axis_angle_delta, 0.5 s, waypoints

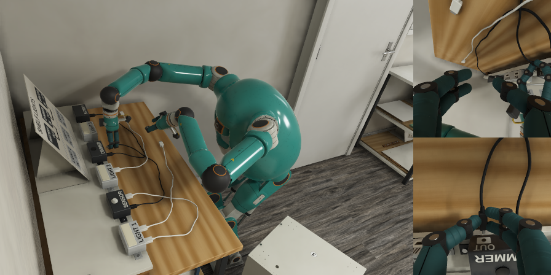R 628 -56 69, 0 1 -100, -13 99 1, 5, tips 0 -10 144, 12 12 146, -12 12 146. L 460 -42 156, 35 -71 -61, 84 53 -14, 29, tips 0 24 146, 12 -22 147, -12 -22 147. Base. Camera 764 1151 985, -35 -74 -57, -93 34 13

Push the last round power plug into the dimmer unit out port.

right position: 1.1 0.1 0.0; gripper: 0.0; thumb: 0.0 3.8 -2.9; index: 0.0 -3.6 -2.3; middle: 0.0 -3.6 -2.3
left position: 0.0 0.0 0.0; gripper: 2.9; thumb: 0.0 0.0 0.0; index: 0.0 0.0 0.0; middle: 0.0 0.0 0.0
base: 0.0 0.0 0.0
